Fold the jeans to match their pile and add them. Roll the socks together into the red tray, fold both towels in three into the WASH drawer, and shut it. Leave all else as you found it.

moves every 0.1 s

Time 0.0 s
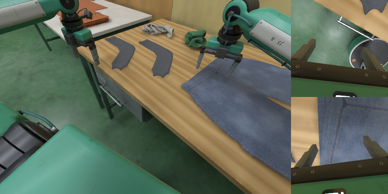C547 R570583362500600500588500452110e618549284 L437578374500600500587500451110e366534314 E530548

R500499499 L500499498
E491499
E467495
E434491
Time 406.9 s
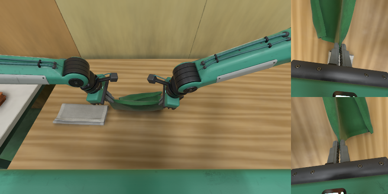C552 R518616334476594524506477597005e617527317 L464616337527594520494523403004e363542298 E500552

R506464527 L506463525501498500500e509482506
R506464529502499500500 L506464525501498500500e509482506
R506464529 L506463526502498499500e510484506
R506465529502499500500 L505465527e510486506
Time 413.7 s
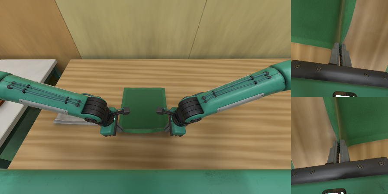C552 R526646315475597505499495600004e622551318 L472646314525597505501505400004e373557309 E500552

R500490519483500501500 L500489519483500500500
R500491520483500501500 L501491520483500500500
R500493521483500500500 L501492521482499500500e510496508
R500495521483500500500 L500495520482499499500e512503509
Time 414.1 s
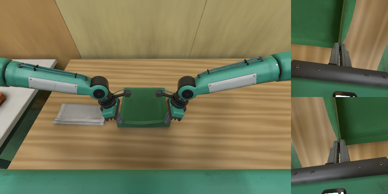C552 R526643324475595481499519598004e622548318 L472643324526595481501480402004e375552312 E500552

R500498521483500500500 L500498521483500499500
R500500521483500500500 L500500521484500500500
R500503521483501500500 L500502521484500500500
R501505521484501500500e483519511 L500504521484500500500
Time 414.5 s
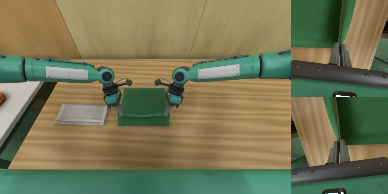C552 R526644332475588461500540591004e618555321 L472644332526588461501460408004e381556316 E500552

R501506521485500500500e480518512 L500506521485500500500
R500506521485500500500e477520512 L500507521485500500500e526518516
R500508521486500500500e477522511 L500508521486500500500
R500510520488500500500e476522510 L500510520488500500500
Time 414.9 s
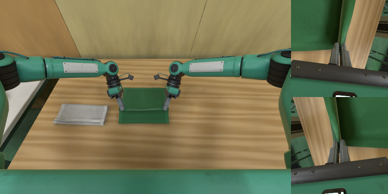C552 R526647343475577441500561579004e609562325 L472647342527576441500439421004e390563321 E500552

R500513516489500500500e474522510 L500512516489500500500
R500512514491500500500 L500511514491500500500
R501510511493500500500 L500510511493500501500
R501507508495500500500 L500508508495500501500
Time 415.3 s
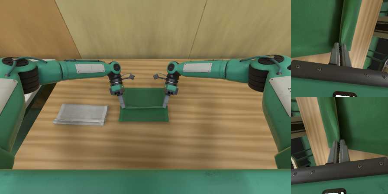C552 R526652349474568432500571571004e600570328 L472652348526568432501429429004e399571325 E500552

R500504503 L500503504497500500500
L500500500
R500499499
hold
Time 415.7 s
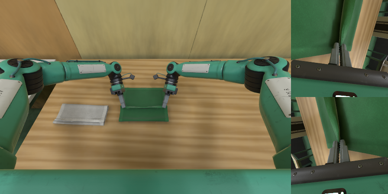C552 R526653350475568431500571570004e599572329 L471653349526567431500428430004e401573325 E500552

R501499499499500500500
R500499499499500500515 L500500499500500500515
R500500499501500500500 L500500499501500500500
R500500499502500500500 L500499499502500500500
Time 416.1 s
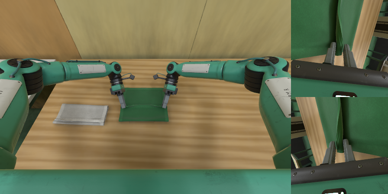C552 R526653350475568431500571570019e598572329 L471653349526568431500429430019e401573325 E500552

R500499499502500500500 L500499499502500500500
R500499499502500500500 L500500499502500500500
L500500499
R500499499501500500500
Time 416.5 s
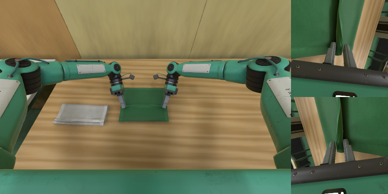C552 R526653350474569432500570572019e599571329 L471653349527569433500430428019e400572325 E500552

hold
hold
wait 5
R500501507507500500500 L500500508507500500500
R500502516513500500500 L500502516513500500500
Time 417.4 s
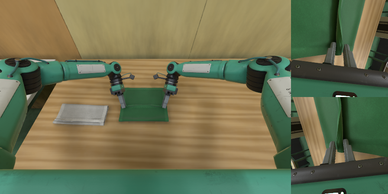C552 R526653351474572435500567574019e600571328 L471653350526571435500433426019e400572325 E500552

R500501520516500500500 L500501520516500500500
R500501521516500499500e500488502 L500501521517500500500e499489501
R501500522516500499500e500487502 L500500523517500500500e498488500
R500499521515500500500e501490501 L500499521515500500500e499492500
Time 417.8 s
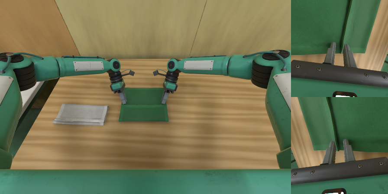C552 R526654360475585453500548588019e601565329 L472654360526585454500452412019e398567325 E500552

R500499513510500500500 L499499513509500500500e501496501
R500498504 L500499504e501499500
hold
hold
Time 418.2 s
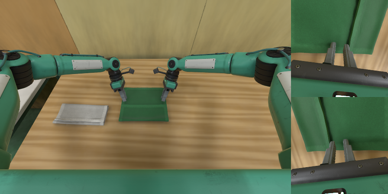C552 R526654364475588461500541591019e602563329 L471654363526588461500459409019e397565325 E500552

R500493504503500500517 L500493504503500500517
R500487509507500500500 L500487509507500500500
R500483517510500500500 L500482517511500500500
R501482522512500500500 L500482522513500500500
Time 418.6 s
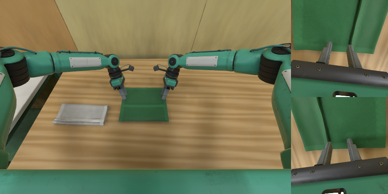C552 R526651366475591466500535594036e603560328 L471651366526590466500465406036e396562324 E500552

R501485527513500500500e499488500 L500485528513500500500e502488501
R501489530513500500500e495490501 L500490529512500500500e506493503
R501493532512500500500e492495505 L499492531511500500500e508497504
R502494530510500500500 L499495530510500500500e508499503
